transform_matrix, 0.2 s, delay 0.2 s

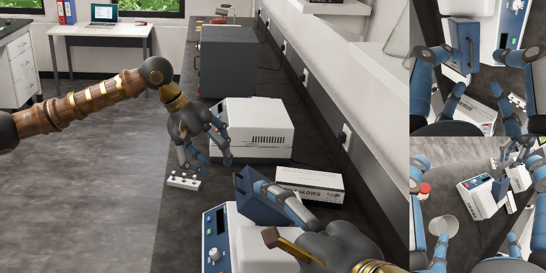R 523 -272 1359, 33 77 -54, 94 -34 8, 195, tips 0 -110 179, 109 0 179, 0 109 179, -109 0 179. L 813 141 1236, 37 -37 -85, -93 -8 -37, 77, tips 0 49 179, 48 0 179, 0 -48 179, -48 0 179. Camera 112 -500 1795, 64 62 -46, 71 -71 3
right matrix: 0.124 0.935 0.331 0.523 0.535 -0.344 0.771 -0.272 0.835 0.082 -0.543 1.359; gripper: 0.195; thumb: 0.000 -0.110 0.179; index: 0.109 0.000 0.179; middle: 0.000 0.109 0.179; ring: -0.109 0.000 0.179
left matrix: -0.068 -0.925 0.373 0.813 -0.925 -0.081 -0.370 0.141 0.373 -0.370 -0.851 1.236; gripper: 0.077; thumb: 0.000 0.049 0.179; index: 0.048 0.000 0.179; middle: 0.000 -0.048 0.179; ring: -0.048 0.000 0.179

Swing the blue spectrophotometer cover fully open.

right matrix: 0.123 0.935 0.332 0.523 0.536 -0.344 0.771 -0.272 0.835 0.083 -0.543 1.359
left matrix: -0.070 -0.925 0.374 0.820 -0.926 -0.080 -0.370 0.134 0.372 -0.372 -0.850 1.222; gripper: 0.078; index: 0.049 0.000 0.179; ring: -0.049 0.000 0.179
